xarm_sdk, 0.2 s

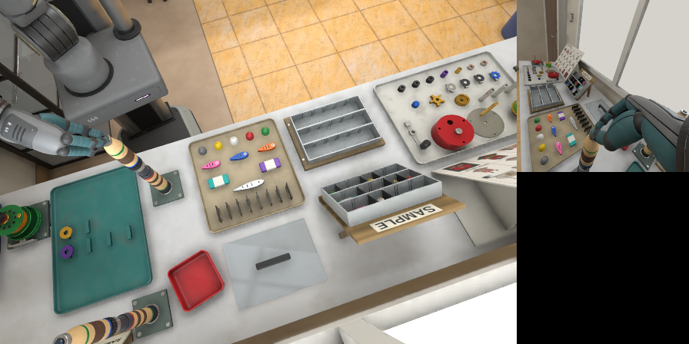R 481 74 1047, -16 48 -86, 93 37 3, 0, tips 16 31 104, 14 48 105, 5 37 57. Base. Camera 792 232 1419, -34 11 -93, 45 89 -6
arm.set_servo_cartesian([480.5, 74.4, 1046.6, 178.1, -30.3, 112.6])
arm.set_gripper_position(0)
arm.move_thumb(15.7, 30.6, 103.6)
arm.move_index(14.4, 48.0, 104.9)
arm.move_middle(5.5, 36.6, 57.1)
base.move(0.0, 0.0, 0.0)

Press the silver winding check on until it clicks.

arm.set_servo_cartesian([479.1, 75.1, 1042.6, 179.5, -29.9, 111.9])
arm.move_thumb(14.7, 43.2, 98.6)
arm.move_index(16.4, 33.4, 98.9)
arm.move_middle(5.5, 36.6, 54.5)
base.move(-0.1, 0.0, 0.0)
